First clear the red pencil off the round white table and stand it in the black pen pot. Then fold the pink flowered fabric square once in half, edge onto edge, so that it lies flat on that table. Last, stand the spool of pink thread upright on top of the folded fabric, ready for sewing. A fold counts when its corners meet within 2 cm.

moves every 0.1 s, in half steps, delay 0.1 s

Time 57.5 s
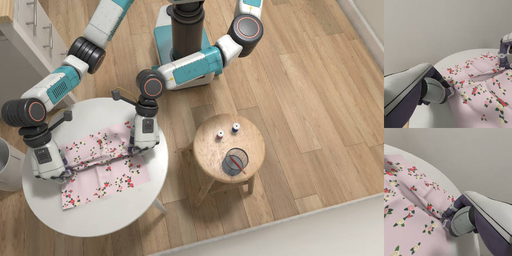C567 R415687293501600497530497405000t516544620i524556621m507555622r492529564l483531556e417672390 L462685311457589484471503596000t523450621i516442621m507466572r492472564l483469556e545643388

R499498502
L500500500
hold
hold
hold
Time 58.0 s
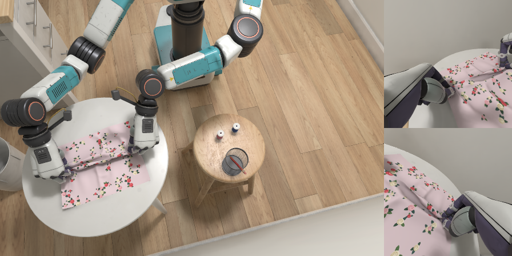C567 R414687293501600497530497405000t516544620i524556621m507555622r492529564l483531556e417672390 L461685311457589484471503596000t523450621i516442621m507466572r492472564l483469556e545643388

hold
hold
hold
hold
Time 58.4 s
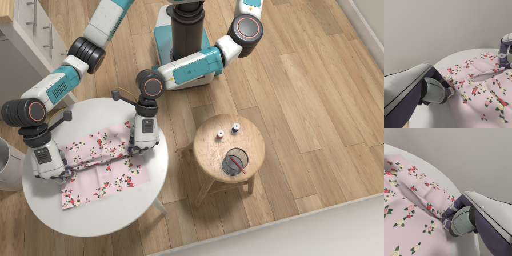C567 R414687293501600497530497405000t516544620i524556621m507555622r492529564l483531556e417672390 L462685311457589484471503596000t523450621i516442621m507466572r492472564l483469556e545643388

R500500500 L500498500
R497500501 L497498501
hold
R499498502
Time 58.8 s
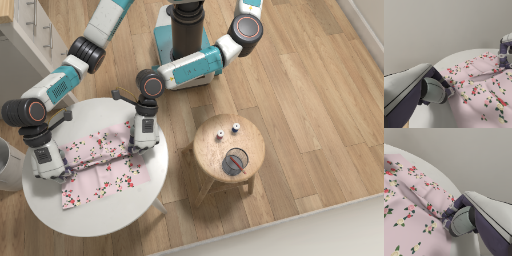C567 R414687293501600497530497405000t516544620i524556621m507555622r492529564l483531556e417672390 L461685311457589484471503596000t523450621i516442621m507466572r492472564l483469556e545643388

hold
hold
R502498501 L502498501
hold
hold
